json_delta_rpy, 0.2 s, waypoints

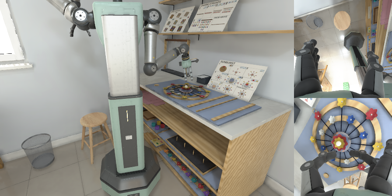R 75 -547 984, 15 -30 -94, -91 32 -25, 30, tips 0 -25 128, 23 102 129, 0 23 131, -23 102 129. L 411 330 1315, 0 0 -100, 0 -100 0, 126, tips 0 76 145, 23 -74 147, 0 -74 147, -23 -74 147. Base. Camera -1118 34 1308, 91 -17 -38, -19 -98 -2

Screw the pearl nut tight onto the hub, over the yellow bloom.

{"done": true}
